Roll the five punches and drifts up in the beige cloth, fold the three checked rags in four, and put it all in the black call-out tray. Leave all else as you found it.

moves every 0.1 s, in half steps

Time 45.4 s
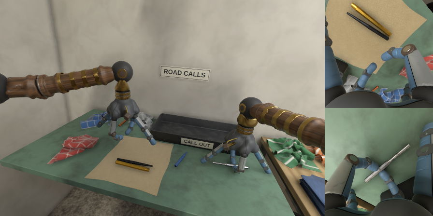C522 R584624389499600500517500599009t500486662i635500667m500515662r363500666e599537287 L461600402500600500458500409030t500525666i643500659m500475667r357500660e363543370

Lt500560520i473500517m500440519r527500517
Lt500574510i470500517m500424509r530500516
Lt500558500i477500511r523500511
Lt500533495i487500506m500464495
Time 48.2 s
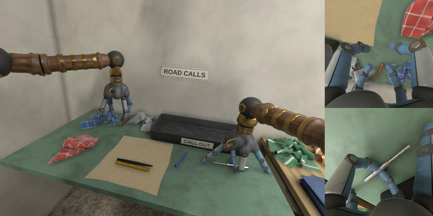C522 R584624389500600500517500599009t500486662i635500667m500514662r364500666e599537287 L444593442500600500429500429073t500551679i542500679m500458679r460500679e356524385

L486494539500514500500t500487500i487500500m500513500r512500500e503476520
L488496541500514500500t500487500i494500500m500506500r505500500e507474522
L490498543502512500500t500487499i494500499m500506499r505500499e511478521
L494500540502510498500t500498499i496500499m500504499r503500499e513484519
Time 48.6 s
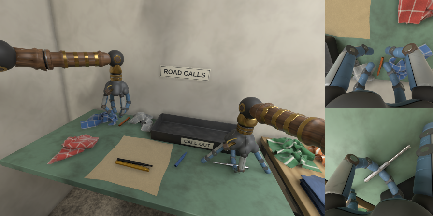C522 R584624389500600500517500599009t500486662i635500667m500514662r364500666e599537287 L442593451500600500423500437048t500535679i532500679m500468679r468500679e357519389

L494500540502510498500t500497498i490500497m500510497r509500497
L492500542500510500500t500496500i498500500m500502500r501500500
Rt500503499m500495496 L492502542500510500500t500496501
L494504542502512500500t500497501
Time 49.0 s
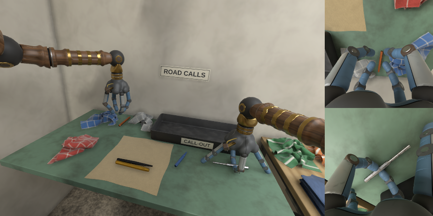C522 R584624389500600500517500599009t500486662i634500667m500514662r364500666e599537287 L440593461500600499418500443041t500532679i528500679m500472679r471500678e360516393

L494506542502512500500t500500499i500500499m500500499r500500501
L496510538502514500500t500497498i495500497m500505497r506500498
L498512528502512500500t500498500i501500500m500499500r500500501
L503510518502508500500r498500500
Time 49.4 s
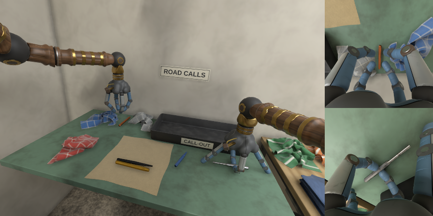C522 R584624389500600500517500599009t500485663i634500667m500514662r364500666e599537287 L440596468500600500413500451037t500530678i527500677m500473677r473500678e364514396

L502504508500504500500
hold
hold
L500498498502500500500
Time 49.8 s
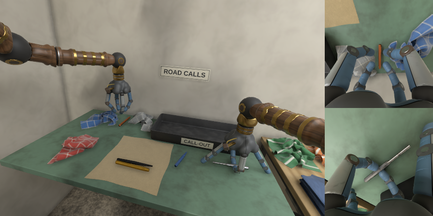C522 R584624389500600500517500599009t500485663i634500667m500514662r364500666e599537287 L440596469500600499412500452040t500530679i529500678m500471678r470500678e366514397

hold
L500500500t500499500i499500500m500501500r501500500
R500502498 L500504504t500498499i497500499m500503499r503500499
Rt500504497m501495498 L501508510t500499500i499500500m500501500r501500500
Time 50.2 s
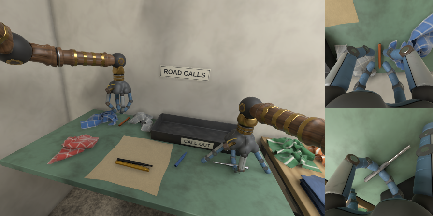C522 R584624389500600500517500599009t500485663i634500668m500514662r365500667e599537287 L440597470500600500412500452037t500529678i528500678m500472678r471500678e366514397

R498498498 L503514518t500498499i497500499m500502499r502500499
R498494498 L503518524t500496498i494500497m500506497r506500497e529492514
R500492498 L503520526t500500501i501500501m500499501r500500501
R500490498 L503522526
